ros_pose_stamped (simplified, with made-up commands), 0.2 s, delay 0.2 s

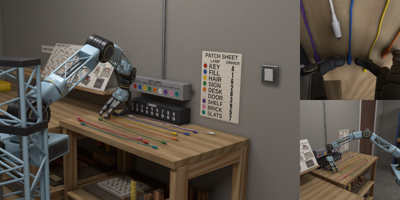R 920 11 5, 3 24 -97, -90 42 8, 25, tips 0 -26 156, 30 121 160, 0 23 160, -30 113 166. Base. Camera -1297 -1089 573, 91 37 -19, 38 -93 1
pose: {position: {x: 0.9197, y: 0.0108, z: 0.0047}, orientation: {x: -0.528, y: 0.840, z: 0.094, w: 0.077}}
gripper: {position: 0.0251}
thumb: {thumb_x: 0.0000, thumb_y: -0.0258, thumb_z: 0.1562}
index: {index_x: 0.0303, index_y: 0.1208, index_z: 0.1598}
middle: {middle_x: 0.0000, middle_y: 0.0226, middle_z: 0.1602}
ring: {ring_x: -0.0303, ring_y: 0.1133, ring_z: 0.1661}
base: {forward: 0.0000, left: 0.0000, turn_left: 0.000}

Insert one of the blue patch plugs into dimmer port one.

pose: {position: {x: 0.9177, y: 0.0057, z: 0.0027}, orientation: {x: -0.528, y: 0.840, z: 0.095, w: 0.077}}
gripper: {position: 0.0297}
thumb: {thumb_x: 0.0000, thumb_y: -0.0307, thumb_z: 0.1593}
index: {index_x: 0.0303, index_y: 0.1248, index_z: 0.1566}
middle: {middle_x: 0.0000, middle_y: 0.0225, middle_z: 0.1601}
ring: {ring_x: -0.0303, ring_y: 0.1238, ring_z: 0.1576}
base: {forward: 0.0001, left: 0.0000, turn_left: 0.000}
